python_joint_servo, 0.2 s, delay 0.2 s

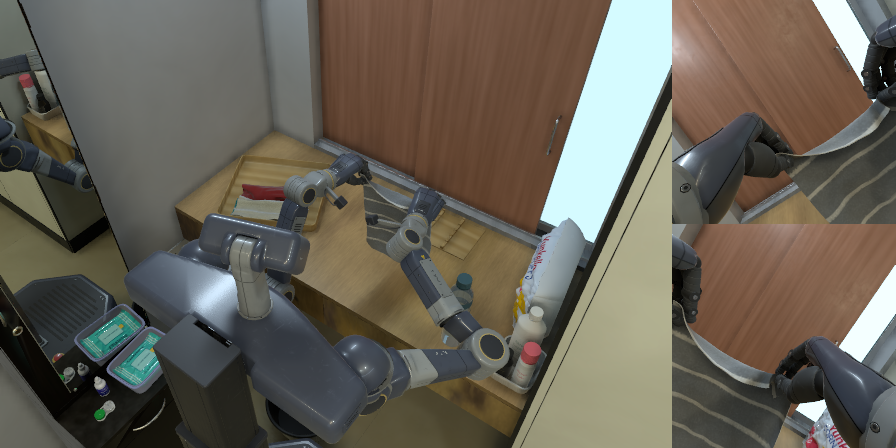R joints 27 77 -74 97 12 -59 67, 644 -24 1117, 65 21 -74, 73 10 67, 0, tips 17 46 121, 22 59 126, 4 55 124, -13 51 122, -28 53 109. L joints -1 43 3 103 13 -68 -5, 642 159 1120, 65 -17 -74, -74 8 -66, 0, tips 14 -38 125, 19 -50 125, 3 -49 126, -13 -47 121, -27 -49 109. Torso joints 553. Base. Camera -413 -544 2235, 55 43 -72, 60 -80 -1
right.servo_j([0.479, 1.343, -1.288, 1.695, 0.217, -1.030, 1.176])
right.gripper.move(0.000)
right.move_thumb(0.017, 0.046, 0.121)
right.move_index(0.022, 0.059, 0.126)
right.move_middle(0.004, 0.055, 0.124)
right.move_ring(-0.013, 0.051, 0.122)
right.move_little(-0.028, 0.053, 0.109)
left.servo_j([-0.010, 0.750, 0.045, 1.789, 0.220, -1.180, -0.081])
left.gripper.move(0.000)
left.move_thumb(0.014, -0.038, 0.125)
left.move_index(0.019, -0.050, 0.125)
left.move_middle(0.003, -0.049, 0.126)
left.move_ring(-0.013, -0.047, 0.121)
left.move_little(-0.027, -0.049, 0.109)
torso.move(0.553)
base.move(0.000, 0.000, 0.000)

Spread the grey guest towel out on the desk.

right.servo_j([0.436, 1.375, -1.279, 1.537, 0.229, -0.915, 1.162])
right.move_thumb(0.018, 0.061, 0.114)
right.move_index(0.020, 0.043, 0.120)
right.move_middle(0.005, 0.050, 0.122)
left.servo_j([-0.011, 0.828, 0.044, 1.632, 0.221, -1.073, -0.101])
left.gripper.move(0.001)
left.move_thumb(0.018, -0.069, 0.112)
left.move_index(0.020, -0.033, 0.119)
left.move_middle(0.005, -0.040, 0.122)
